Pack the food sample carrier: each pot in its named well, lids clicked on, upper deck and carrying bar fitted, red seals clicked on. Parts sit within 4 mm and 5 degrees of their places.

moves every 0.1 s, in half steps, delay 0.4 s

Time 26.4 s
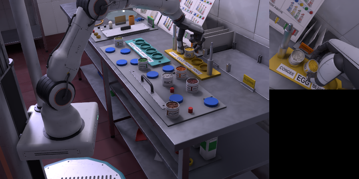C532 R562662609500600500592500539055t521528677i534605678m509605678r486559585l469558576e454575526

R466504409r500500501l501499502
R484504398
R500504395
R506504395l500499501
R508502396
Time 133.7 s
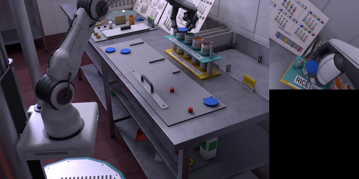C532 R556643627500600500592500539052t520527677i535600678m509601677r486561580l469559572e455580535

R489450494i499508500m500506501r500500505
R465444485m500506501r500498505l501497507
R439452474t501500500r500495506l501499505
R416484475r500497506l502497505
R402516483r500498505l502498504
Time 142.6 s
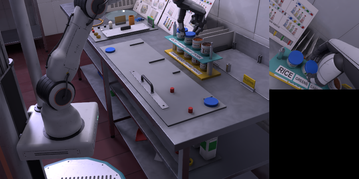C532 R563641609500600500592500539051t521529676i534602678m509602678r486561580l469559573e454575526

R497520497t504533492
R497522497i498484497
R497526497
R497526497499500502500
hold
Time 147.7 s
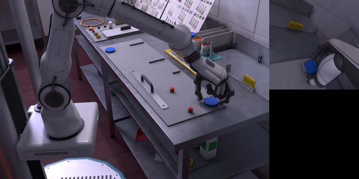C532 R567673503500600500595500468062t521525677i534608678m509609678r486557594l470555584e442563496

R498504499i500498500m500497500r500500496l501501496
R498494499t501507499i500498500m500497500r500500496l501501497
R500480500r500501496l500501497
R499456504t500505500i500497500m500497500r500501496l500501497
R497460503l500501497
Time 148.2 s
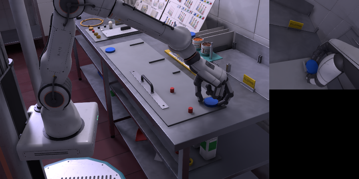C532 R567673503500600501595500468057t521527677i533604678m509606677r486557588l470556580e442563496

R497480501i500497500m500496499r499501497
Rt500506499i500496500m500496499r499502498
R498498499m500496499
R498488499
R498478499
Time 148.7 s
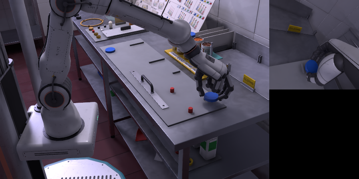C532 R567666503500600500595500467051t521531677i534603678m509604678r486558583l470558575e439562496

R499460502
R498438506500498500500
R498418518500496500500
R498408533500492500500
R499412554500486500500
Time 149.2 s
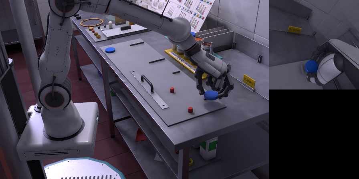C532 R567662504500600500595500467050t521531677i534602678m509604678r486560582l470558574e438561496

R500420571500482500500
R500440586501480503500
R502454599501476503500
R501468603502474501500
R501474603502474501500
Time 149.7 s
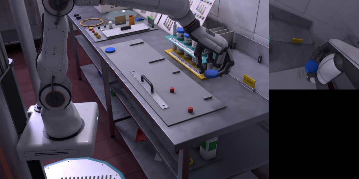C532 R567640515501600500597499477050t521531677i534602678m509604678r486560582l470558574e433560497

R502472606502474501500
R501476608502474501500
R500476605503476499500
R500474605503476499500
R501476603503474499500
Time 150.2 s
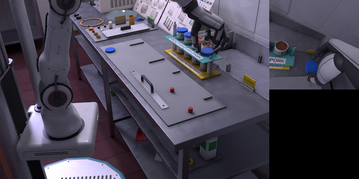C532 R568630543500600499600500500050t521531677i534602678m509604678r486560582l470558574e438562502

R502480606502474501500
R502492604504474501500
R502510604504474499500
R501536582503480499500
R499556556503486499500
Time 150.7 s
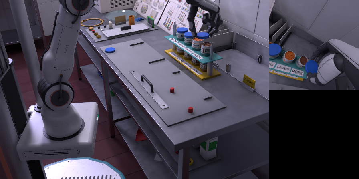C532 R569624572500600498597501523050t521531677i534602678m509604678r486560582l470558574e447566511

R499558529
R499546510
R499526502503500499500
R499510497
hold
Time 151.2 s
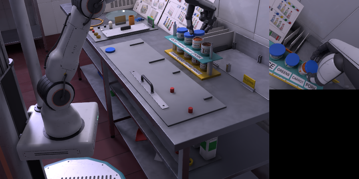C532 R569633591499600499592501539050t521531677i534602678m509604678r486560582l470558574e453571518

hold
R500502500
R499508502t501508499i499496499r500501499l500501499
R499512502r500501498
R498512499m500496500l500501498
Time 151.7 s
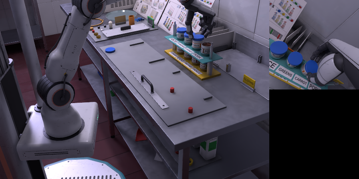C532 R569638592500600500592500539050t521531677i534602678m509604678r486560582l470558574e453571518

R499512497
R499516497t501511498i499495499m500495499l501500500
R499518497t502521495i499490498m500490497r500500501l501499502
R497516497t503533491i498484496m499484495l501499501
R499518497
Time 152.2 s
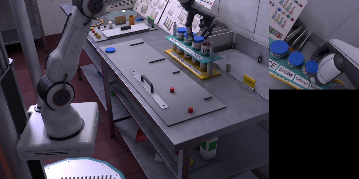C532 R570641593500600500592500539049t521531677i533602678m509603678r486560580l469560572e454572519

R499522497r499501499l500500499
R499526497r499501498
R499530497m500484495
R499530497
hold
hold
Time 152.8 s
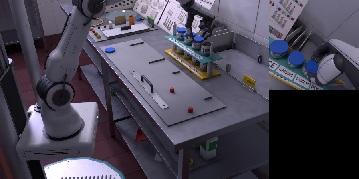C532 R570641593500600500592500539048t521532676i533601678m508603678r486561581l469559573e454572519

R499524497t501517497i499492499m500492498
R499518497t500501500i500499500m500499500
R499514497t500499500i500501500m500501500
R499508497t500499500i500502500m500501500
R497498497t500499500i500502500m500502500
R497484497t500501500i499500500m500500499
R492464499t501495500i500505500m500505500r500499502l500499502
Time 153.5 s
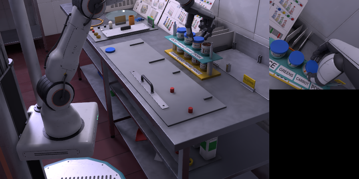C532 R570642593500600500592500539051t521530676i533602678m508603678r485561580l469559573e454572519

R482448505500502500500t501493500i500506500m500505500r500498506l501498505
R455448517500510500500t500494500r500498505l501499504
R427462531500516500500t500498500m501501500r500498509l501498507
R407488542500520500500l501499506
R402510544500520500500r500499506l501499506
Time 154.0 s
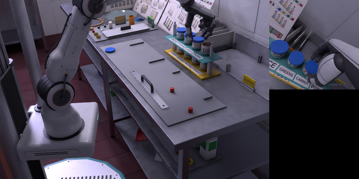C532 R569638593500600500592500539059t521526676i533607678m508608678r485560581l468558574e453571518

R402524542499520502500r500500503
R402528542499520502500
R404530543497520501500r500500501
R404532543497520501500
R402532542499520502500
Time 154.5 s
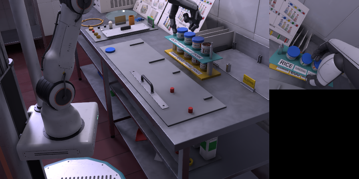C532 R548634603501600501597499523066t521523676i533610678m509610678r486557592l470556584e440566518

R400532543499522502500
R402530542499520504500
R404532543499520504500
R404532545499520504500
R404532543497520501500
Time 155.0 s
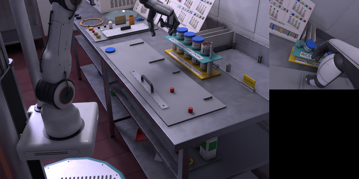C532 R522642615501600501600499504066t521523676i533610678m509610678r486557594l470556584e432565522

R404532543499520502500
R402532544499520502500
R404532543499520504500
R404532545499520504500
R406532543499520502500
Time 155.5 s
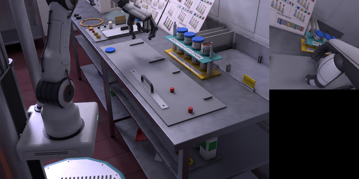C532 R499649626501600500599499486066t521523676i533610678m509610678r486557594l470556584e428567529

R404534543499520502500
R409538540499518502500
R419538535499516504500
R441536525501512504500
R463530516501508503500
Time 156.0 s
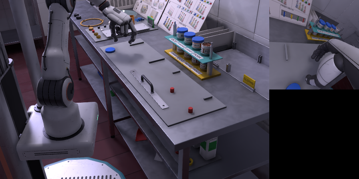C532 R473658638501600500594499467066t521523676i533610678m509610678r486557594l470556584e423574543

R484516505
R496504501
R503498499
hold
hold
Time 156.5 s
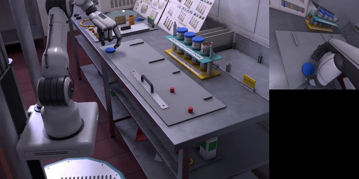C532 R454668646501600500589499454066t521523676i533610678m509610678r486557594l470556584e417584555

hold
hold
R503500499
hold
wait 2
R501510496
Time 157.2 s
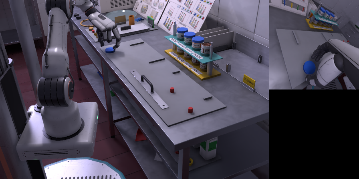C532 R455668647500600500589500454066t521523676i533610678m509610678r486557594l470556584e417584555

R503520497t500503500i500498500m500498500
R503526497i500499500m500499500
R501522496t500506500i500497500m500497500r500500496l500500497
R501512498t500501500i501500500m500500501r501500500l501500500
Rt500504500i500498500m500498500r500500499l501500499
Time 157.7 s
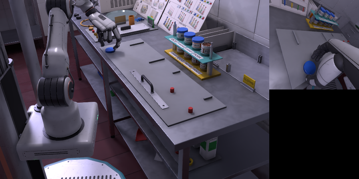C532 R455670647500600500589500454066t521523676i533610678m509610678r486557594l470556584e417584555

Rt500505500i500497500m500497500r500501496l501501497
Rr500500496
R501498496t501506499i500497499m500496499r500500496l501501496
R504488493t501506499i500496500r500501496l500501497
R518474489500496500500t500505499m500497499r500501496l500501497
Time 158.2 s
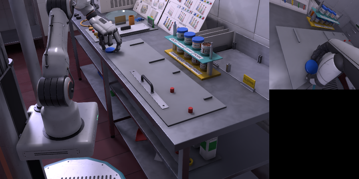C532 R455673646500600500589500454059t521527677i533608678m509608678r486557592l470556583e417585556

R536460478500492500500m500497500r500501496l500501497
R555456465500488500500r499501497l500501497
R573456454500486500500i500497500m500497500
R586460448500484500500t500505500r499502498
R591464445500482500500
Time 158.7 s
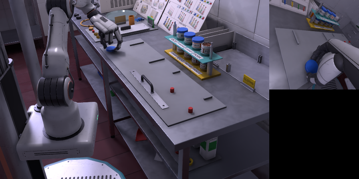C532 R459668644500600500590500457052t521530676i534604678m509604677r486558584l470558576e419581552

R589468447501482498500
R591466445501482498500t501507499i500496499m500496499
R589466445501482498500
R592466443499482497500
R589468445499482497500
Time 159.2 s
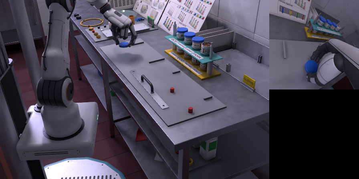C532 R482659631499600500596501472052t521530677i534604678m509604678r485560582l469559574e425571537

R589468447501482498500
R591466445501482498500
R591466445501482498500
R589468447501482496500
R591466445501482496500
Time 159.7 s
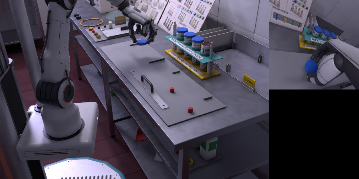C532 R506650617499600500599501489051t521530677i534603678m509603678r485560582l469559574e429565523

R589466445501482498500
R589466447501482498500
R589466447501484498500
R589466447503484499500
R589468447503482497500
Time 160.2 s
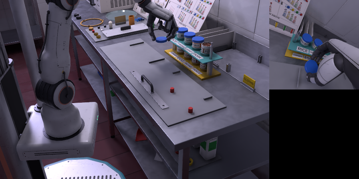C532 R531642602499600499600501507051t521530677i534603678m509603678r485560582l469559574e433563515

R591468445501482496500
R591470445501482498500
R594476444501482498500
R584494447501484498500
R571518456503486499500
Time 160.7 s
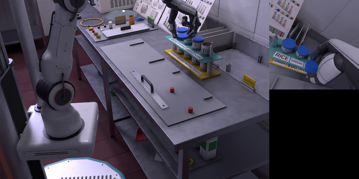C532 R553634589499600500597501523051t521530677i534603678m509603678r485560582l469559574e439564513

R550532470503490497500
R526536483
R506526496501498498500
hold
hold
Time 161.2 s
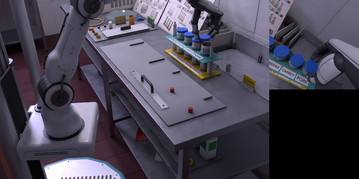C532 R576635575499600500592501538051t521530677i534603678m509603678r485560582l469559574e454570512

hold
hold
R499498497
R499500497t501508499i499496500
R498506499t501509498i499496499m500496499r500501499l500500499
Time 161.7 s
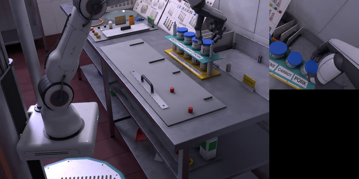C532 R577638575500600500592500539051t521530677i534603678m509603678r485560582l469559574e455571512

R498514499r500501498
R498520499t500508499l500501499
R499520497t501511498i499494499m500495499l501500500
R499514497t501521496i499490499m500490498r500499501l501499501
R499516497t503532492i498484497m499485496l501499501
R497516497t503533492i498483497m499484496
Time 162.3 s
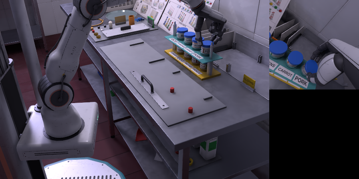C532 R577641575500600500592500539051t522530676i534603678m509603678r486561580l469559573e455571512

R497520497r500501499l500501499
R497522497r500501498
R497524497t502532491
hold
hold
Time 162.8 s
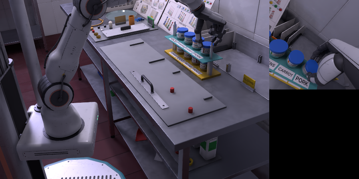C532 R577642575501600500592499539049t522532676i533603678m509603678r486560581l469559574e455571513

R497516497t501524495i499488498m500488497
R497512497t500508499i500496499m500496499
R497510497t500499500i500501500m500501500
R497506497t500499500
R499500497t500499500i499502500m500502500
R497488497t500499500i500502500m500502500
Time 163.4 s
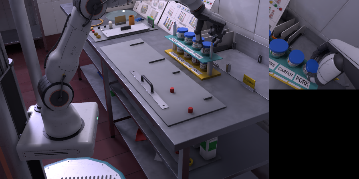C532 R577643575501600500592499539050t522531676i534603678m509603678r486561580l469559573e455571513

R492468493t500495500i500505500m500505500r500499502l500499502
R482450490t500494500r500498506l500500504
R453450476t500496500m500502500r500498505l501498507
R424466463t500504500i500497500m500497500r500498511l502497510
R408490454500502500500t500511500i500491500m500491500
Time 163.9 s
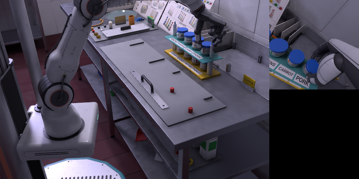C532 R577642575500600500592500539057t522528676i534607678m509607678r486560580l468559573e455570512

R404514452t500512500i500488500m500488500
R403530454t500511500i500488500m500488500r500500502
R405532455t500509500i500489500m500489500
R404534452t500505499i500497499m500497499r500500499l500500499
R404534452499502504500t500499500i500499500m500499500r499500500l501500500
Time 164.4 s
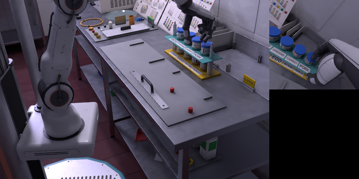C532 R560635567501600501592499538049t522532677i534603678m509603678r486557593l470556584e440563505

R406534453t499502500i500498500m500498500r500500501l501500500
R406536453t500509498i499494499m500495499r500500499l500500499
R406536453t500501500i500499500m500499500r500500501l499500500
R406536453t500503500i500499500m500499500r500500499l500500499
R411538457t501511497i499495499m500494498r500501497l501500497
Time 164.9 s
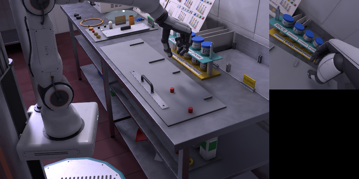C532 R532645553501600501593499537029t522541676i534592678m509592678r486557594l470556585e412558491

R418542461t500501500i500499500m500499500r500501500l501500500
R440538470t500495501i501502500m500502501r500500502l500500502
R466530483i501504501
R484518491t500496501
R497506497
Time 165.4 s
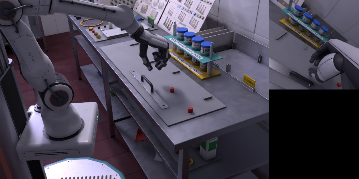C532 R508655542501600501593499537012t522552674i533586677m509585676r486558592l470556582e389563480

hold
R500500500499502502500
hold
hold
R501514498
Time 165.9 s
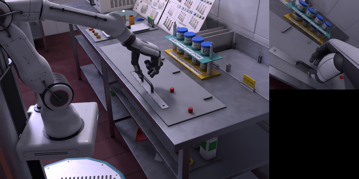C532 R503659540500600500593500537024t521543676i534590678m509589678r486557594l469556585e386564479

R501530498t500503500i500498500m500498500
R499536497i500499500m500499500r500500499l501500499
R499530497t501511497i499495498m500495498r500500497l501500497
R501516498t500502500i500499500m500499500r500499500l501500500
Rt500508498i499496499m500496499r500500498l500500499
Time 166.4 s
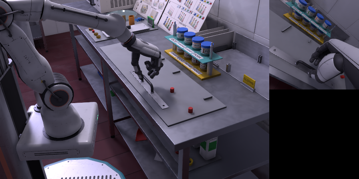C532 R503663540499600500593501537023t521544676i534589678m509589678r486557594l469556585e387564479

Rt501515495i499493498m500493497r500500496l500500497
Rt499498501i500498501m500498501r500500501l500500501
Rt500496502i500502501m500501501
Rt501506498i500498499m500496498r500501500l500501500
Rt502518494i499492497m500491496r500500496l501501496
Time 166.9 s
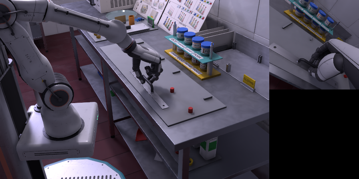C532 R503667539499600500593501537008t522554674i533584677m509584676r486557591l470556582e389563480

Rt502520493i499491497m499491496r500500496
Ri498491497m499490496r500500496l501501496
Rt502518493i498491497m499489496r500500496l501501497
R500492500r500501496l500501497
R500486500r500501496l500501497
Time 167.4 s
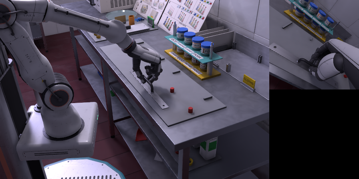C532 R503667539499600500593501537006t522555674i533583677m509583677r486557589l470556580e389563480

R501480498t502519493i499490497r499501496l500501497
R499478497
R501482498r499501497l500501497
R500490500
Rt501519493r500502498
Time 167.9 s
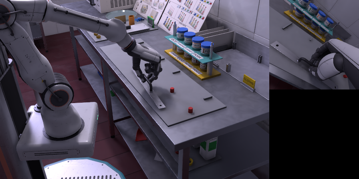C532 R503665540499600500593501537006t523555675i533584677m508582677r486558583l470558575e388563480

hold
hold
R505490504r500502499
R510482509
R522472522500498500500
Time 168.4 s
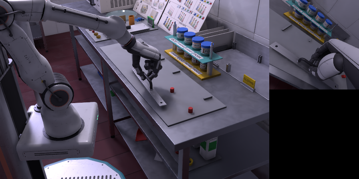C532 R503663540499600500593501537006t522555675i533583677m508582677r486559580l469559572e387564479

R533464534
R545458544
R551456550501498498500
R553456551
R552456553503498499500
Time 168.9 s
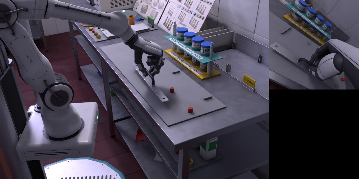C532 R507659543499600500593501537006t522555675i533583677m508582677r486561579l469559572e390563480

R552456553
R552456553503498499500
R552456553
R553456551503498499500
R552456553
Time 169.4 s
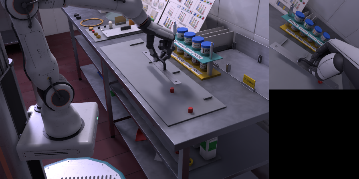C532 R522646558499600500592501539006t522555675i533583677m508582677r486561579l469559572e408559489

R551456552501498498500
R551456552501498496500
R552456553503498497500t500518493
R553458551503498499500
R553458551503498499500
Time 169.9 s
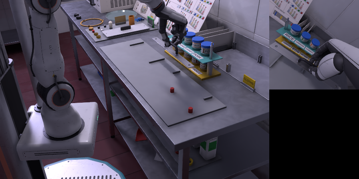C532 R537635573499600500592501540006t522555675i533583677m508582677r486561579l469559572e423559499

R552458553503498497500
R552460553503498497500
R551472552
R547482549503498499500
R533500534
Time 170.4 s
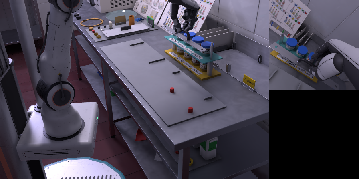C532 R552625588499600501591500542006t522555675i533583677m508582677r486561579l469559572e439564510

R519512514
R507508504
hold
hold
R497496497501500498500
